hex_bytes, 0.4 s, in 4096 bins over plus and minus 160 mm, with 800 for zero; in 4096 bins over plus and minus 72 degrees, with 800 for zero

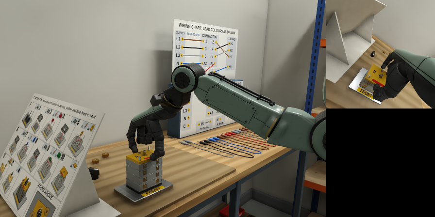R -50 275 727, -6 100 -6, -70 0 71, 38, tips 20 17 139, 20 96 141, 8 52 84, -13 49 75. Base. Camera 399, 0 19 98, 100 -2 0

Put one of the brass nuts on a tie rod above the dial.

8068047CF800800800AA28117FB8028008008007F3801824800804828800800800
